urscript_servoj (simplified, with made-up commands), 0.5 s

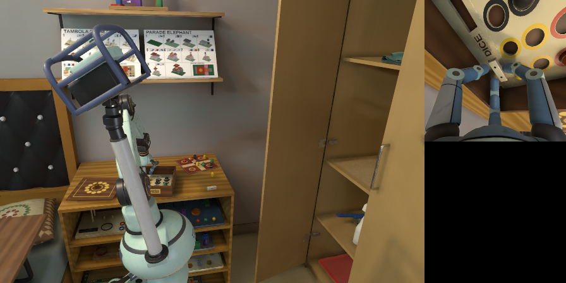R joints 93 33 111 20 26 -129, -71 -525 36, -5 -22 -97, 93 34 -13, 27, tips 0 -22 146, 21 12 146, -17 8 145. Torso joints 169. Base. Camera -150 1083 858, -18 -91 -36, -98 19 1
servoj([1.6292, 0.5681, 1.9322, 0.3412, 0.4507, -2.2586])
rq_move(207)
set_thumb([0.000, -0.022, 0.146])
set_index([0.021, 0.012, 0.146])
set_middle([-0.017, 0.008, 0.145])
set_torso([0.169])
set_base([0.000, 0.000, 0.0000])

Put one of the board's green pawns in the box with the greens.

servoj([1.6308, 0.5608, 1.9311, 0.3361, 0.4582, -2.2546])
rq_move(199)
set_thumb([0.000, -0.024, 0.147])
set_middle([-0.020, 0.011, 0.146])
